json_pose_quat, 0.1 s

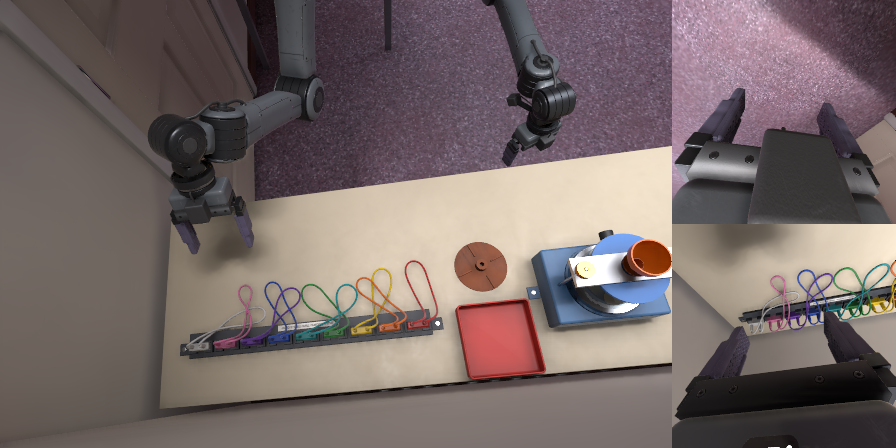R 442 -618 941, 47 -18 -86, 36 93 0, 94. L 444 130 629, 0 0 -100, 0 -100 0, 94. Base. Camera 791 -454 1638, -37 5 -93, 43 89 -12
{"right": {"position": [0.442, -0.618, 0.941], "rotation": [0.258, 0.176, 0.949, -0.047], "gripper": 0.094}, "left": {"position": [0.444, 0.130, 0.629], "rotation": [0.000, 1.000, 0.000, 0.000], "gripper": 0.094}, "base": [0.000, 0.000, 0.000]}

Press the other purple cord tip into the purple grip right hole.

{"right": {"position": [0.441, -0.618, 0.942], "rotation": [0.256, 0.176, 0.949, -0.045]}, "left": {"position": [0.445, 0.130, 0.629]}}
